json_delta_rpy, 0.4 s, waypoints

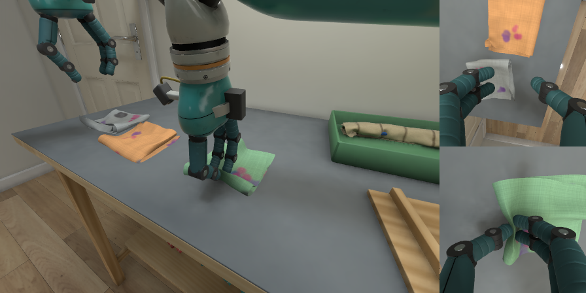R 376 177 27, 21 2 -98, 98 6 21, 0, tips 0 -8 142, 12 8 145, -12 10 145. L 376 483 158, 11 1 -99, -99 -6 -11, 46, tips 0 32 145, 12 -31 147, -12 -31 147. Base. Head 32 28. Camera 178 48 194, 75 47 -47, 53 -85 0

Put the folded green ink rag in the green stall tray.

{"right": {"position": {"x": 4.4, "y": -0.3, "z": 17.6}, "rotation": {"roll": -0.2, "pitch": 1.3, "yaw": 0.1}, "thumb": {"thumb_x": 0.0, "thumb_y": 13.9, "thumb_z": -7.1}, "index": {"index_x": 0.0, "index_y": -10.4, "index_z": -4.5}, "middle": {"middle_x": 0.0, "middle_y": -12.7, "middle_z": -5.5}}, "left": {"thumb": {"thumb_x": 0.0, "thumb_y": -0.2, "thumb_z": 0.0}, "index": {"index_x": 0.0, "index_y": 0.3, "index_z": 0.0}, "middle": {"middle_x": 0.0, "middle_y": 0.3, "middle_z": 0.0}}, "base": {"forward": 0.0, "left": -0.1, "turn_left": 0.0}, "head": {"pan": -0.1, "tilt": 0.0}}
